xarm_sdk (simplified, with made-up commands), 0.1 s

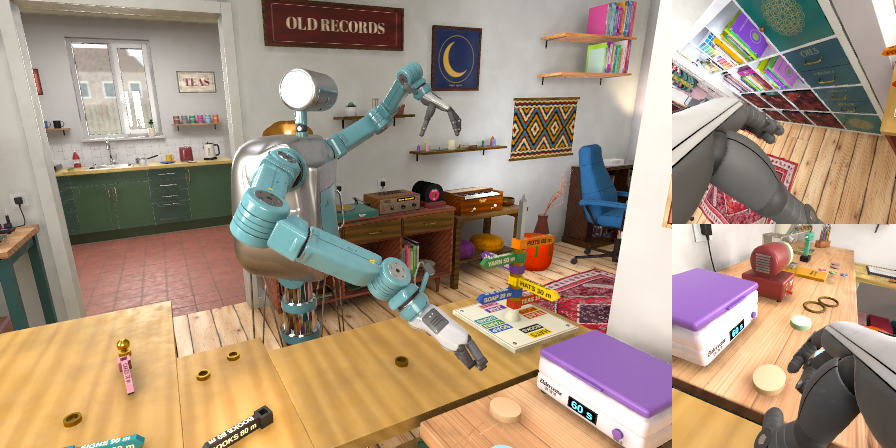R 512 -491 88, 44 32 -84, 59 -81 0, 28, tips 16 17 107, 16 77 107, 7 43 74. L 469 230 494, 0 0 -100, -100 0 0, 96, tips 15 12 123, 21 -106 124, 4 -106 125. Base. Camera 417 -1212 559, -21 94 -26, 98 21 -3
right.set_servo_cartesian([512.4, -491.0, 88.2, 180.0, -33.2, 36.0])
right.set_gripper_position(249)
right.move_thumb(16.0, 17.0, 106.6)
right.move_index(16.5, 76.9, 107.2)
right.move_middle(6.7, 43.4, 73.8)
left.set_servo_cartesian([468.9, 229.7, 494.4, 179.9, 0.0, -90.0])
left.set_gripper_position(850)
left.move_thumb(15.2, 12.0, 123.1)
left.move_index(21.2, -105.7, 124.2)
left.move_middle(4.1, -106.2, 125.3)
base.move(0.0, 0.0, 0.0)

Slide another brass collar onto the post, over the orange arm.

right.set_servo_cartesian([511.9, -491.4, 88.2, 180.0, -33.2, 36.0])
right.move_thumb(16.2, 16.4, 106.9)
right.move_index(16.6, 77.2, 107.6)
right.move_middle(6.7, 43.4, 73.7)
left.set_servo_cartesian([468.2, 229.0, 494.8, 179.9, 0.0, -90.0])
base.move(-15.9, -5.3, -4.8)
